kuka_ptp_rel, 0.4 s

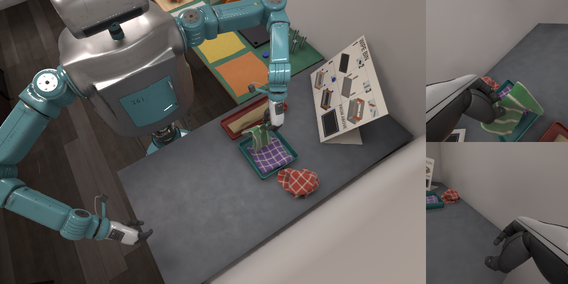R joints 73 66 -90 100 99 -26 5, 498 -237 922, -9 42 -90, 92 38 9, 17, tips 15 24 124, 15 69 125, 7 43 74. L joints 87 83 -89 119 79 -60 33, 409 346 977, -26 -9 -96, -96 15 24, 0, tips 16 -40 123, 20 -55 125, 5 -53 124. Torso joints 334. Base. Camera 719 -42 1781, -40 19 -90, 52 86 -5

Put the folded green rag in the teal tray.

R: GRIP(16.9)
L: PTP_REL {A1 -1.17, A2 0.98, A3 -0.51, A4 3.29, A5 -2.45, A6 0.83, A7 2.94}
